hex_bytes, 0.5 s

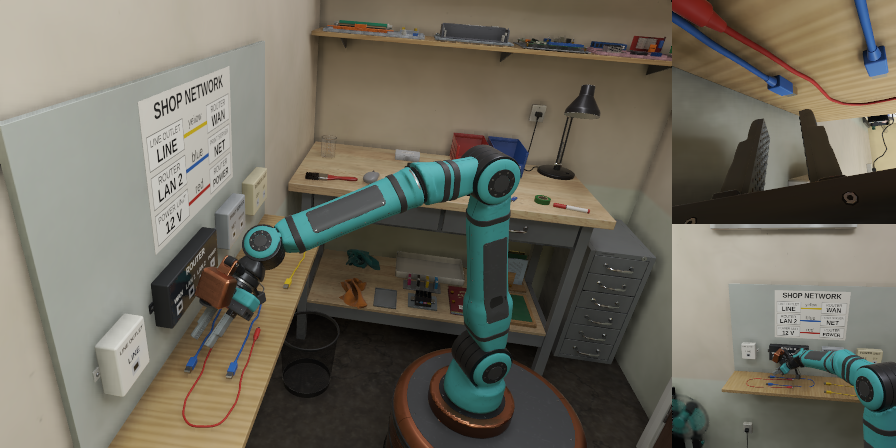R -226 657 766, -47 62 -63, 86 15 -49, 27. Camera 713, 3 44 90, 100 -7 0

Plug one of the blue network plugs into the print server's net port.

88A80B9A080B81E7E6C20
